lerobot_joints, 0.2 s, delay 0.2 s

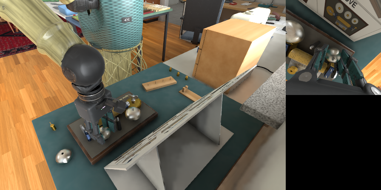R joints 129 38 26 101 -60 -53 5, 755 -334 75, 0 0 -100, 49 -87 0, 41. Torso joints 576. Base. Camera 1069 -358 470, -67 35 -65, 47 88 -1
{"j1.pos": 129.4, "j2.pos": 38.1, "j3.pos": 25.8, "j4.pos": 100.5, "j5.pos": -60.1, "j6.pos": -52.6, "j7.pos": 4.9, "grip.pos": 36, "t1.pos": 575.8, "forward.pos": 0.0, "left.pos": 0.0, "turn_left.pos": 0.0}

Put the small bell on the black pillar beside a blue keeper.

{"j1.pos": 129.3, "j2.pos": 38.2, "j3.pos": 25.8, "j4.pos": 100.5, "j5.pos": -60.1, "j6.pos": -52.6, "j7.pos": 4.8, "grip.pos": 50, "t1.pos": 575.7, "forward.pos": 0.0, "left.pos": 0.0, "turn_left.pos": 0.0}
